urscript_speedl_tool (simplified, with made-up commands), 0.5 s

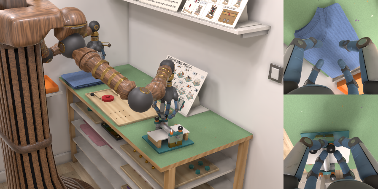R 139 914 1798, 0 100 0, 94 0 -35, 31, tips 0 -25 179, 25 0 179, 0 26 178, -25 0 178. L -339 894 2619, 0 100 0, 63 0 -78, 70, tips 0 45 179, 45 0 179, 0 -45 179, -45 0 179. Base. Camera 1030, 0 40 92, 100 -1 0

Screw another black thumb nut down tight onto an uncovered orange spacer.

right: speedl(in_tool([0.000, 0.001, 0.000, 0.00, -0.01, -1.88]), a=5)
right: rq_move(213)
right: set_thumb([0.000, 0.000, 0.000])
right: set_index([-0.003, 0.001, 0.000])
right: set_middle([0.000, 0.000, 0.000])
right: set_ring([0.000, 0.000, 0.000])
left: speedl(in_tool([0.000, 0.000, 0.000, 0.00, 0.00, 0.00]), a=5)
left: rq_move(164)
left: set_thumb([0.000, 0.000, 0.000])
left: set_index([0.000, 0.000, 0.000])
left: set_middle([0.000, 0.000, 0.000])
left: set_ring([0.000, 0.000, 0.000])
set_base([0.000, 0.000, 0.000])
